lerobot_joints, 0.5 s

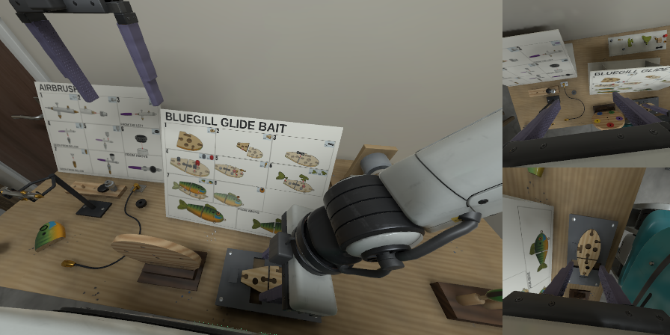R joints 144 8 -132 141 -64 19 9, 232 -14 67, -3 28 -96, -100 0 3, 62. L joints 148 43 -126 85 128 -102 33, 440 295 322, 0 0 -100, 0 -100 0, 128. Torso joints 388. Base. Head 7 46. Camera 150 10 458, 69 8 -72, 12 -99 0
{"right_j1.pos": 143.9, "right_j2.pos": 7.8, "right_j3.pos": -132.0, "right_j4.pos": 140.6, "right_j5.pos": -64.0, "right_j6.pos": 18.8, "right_j7.pos": 8.7, "right_grip.pos": 48, "left_j1.pos": 147.7, "left_j2.pos": 43.0, "left_j3.pos": -125.9, "left_j4.pos": 85.1, "left_j5.pos": 128.0, "left_j6.pos": -101.8, "left_j7.pos": 33.0, "left_grip.pos": 100, "t1.pos": 388.2, "forward.pos": 0.0, "left.pos": 0.0, "turn_left.pos": 0.0, "pan.pos": 6.9, "tilt.pos": 46.0}

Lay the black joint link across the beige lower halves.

{"right_j1.pos": 140.3, "right_j2.pos": 19.0, "right_j3.pos": -123.0, "right_j4.pos": 130.4, "right_j5.pos": -54.3, "right_j6.pos": 42.0, "right_j7.pos": -14.6, "right_grip.pos": 19, "left_j1.pos": 147.8, "left_j2.pos": 43.1, "left_j3.pos": -125.9, "left_j4.pos": 85.1, "left_j5.pos": 128.1, "left_j6.pos": -101.9, "left_j7.pos": 33.0, "left_grip.pos": 100, "t1.pos": 387.7, "forward.pos": -0.1, "left.pos": 0.0, "turn_left.pos": 0.0, "pan.pos": 6.8, "tilt.pos": 46.1}
